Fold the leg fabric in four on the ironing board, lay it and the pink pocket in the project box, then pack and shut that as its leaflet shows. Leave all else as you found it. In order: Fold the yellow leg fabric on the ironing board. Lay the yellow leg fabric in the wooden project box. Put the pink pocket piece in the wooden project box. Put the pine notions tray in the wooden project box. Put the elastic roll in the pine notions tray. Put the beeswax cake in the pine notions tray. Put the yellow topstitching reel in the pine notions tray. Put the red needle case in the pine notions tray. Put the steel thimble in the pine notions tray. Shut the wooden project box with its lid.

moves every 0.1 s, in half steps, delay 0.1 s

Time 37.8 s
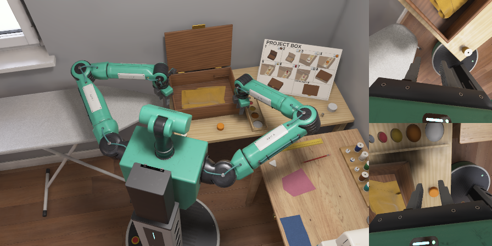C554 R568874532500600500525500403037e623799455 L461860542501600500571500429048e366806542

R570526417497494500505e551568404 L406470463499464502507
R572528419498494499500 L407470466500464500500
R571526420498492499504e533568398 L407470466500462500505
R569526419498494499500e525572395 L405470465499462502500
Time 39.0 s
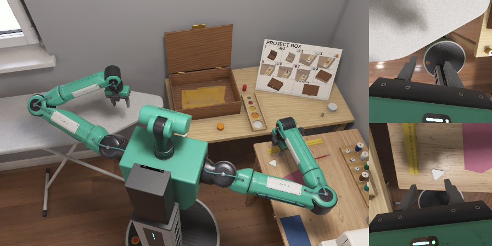C554 R613892481499600500539501408059e627842387 L414845525500600501599500488060e327819506

R568528421500492497500
R568526421498492499500
R566524424500494500500e456538437 L498500499
R554520438500496500500e463532452
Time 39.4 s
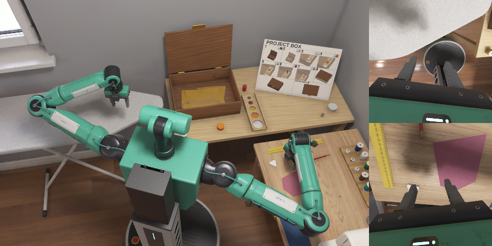C554 R627897465500600500544500410059e617852371 L414845525500600500599500489060e327819507

R539514454498496499500e476520471
R521506473
R508502489
hold
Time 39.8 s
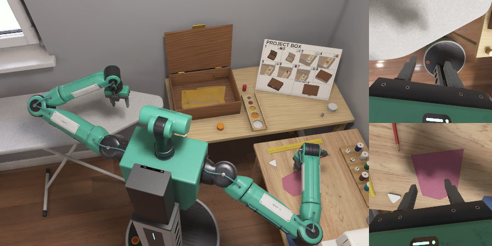C554 R634900457500600500546500411059e614855367 L414845526500600500599500489060e327819507

hold
R498498499
hold
R498502499
R496518502
